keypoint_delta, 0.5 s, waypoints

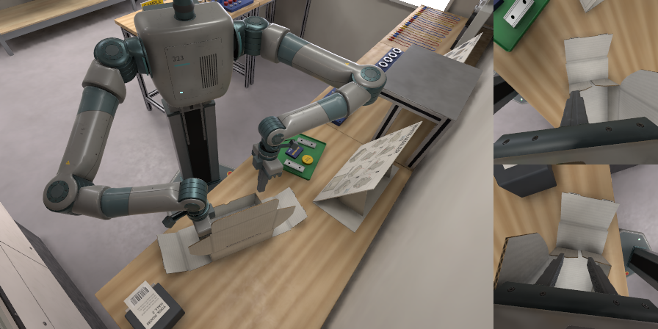R -105 868 368, 3 100 0, -43 1 90, 58. L 87 828 533, -5 99 -14, 41 -10 -91, 0. Base. Camera 954, 3 79 61, 100 -4 0

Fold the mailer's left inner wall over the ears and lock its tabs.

R501511500500500499496499507 L638539531519495483519499483 B500500500
